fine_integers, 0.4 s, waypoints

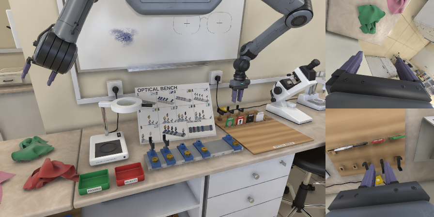R 263 -449 151, -1 0 -100, -16 99 0, 28. L 191 592 351, 0 57 -82, -48 72 50, 94. Base. Camera -766 142 562, 91 -13 -39, -14 -99 -2
26349,-44924,15050,2554,-31265,-63,2800,19076,59155,35107,-7050,27793,8662,9400,0,0,0

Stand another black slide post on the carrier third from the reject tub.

31199,-50797,11211,2555,-31272,63,3387,19076,59182,35116,-7049,27793,8664,9400,-9,8,1
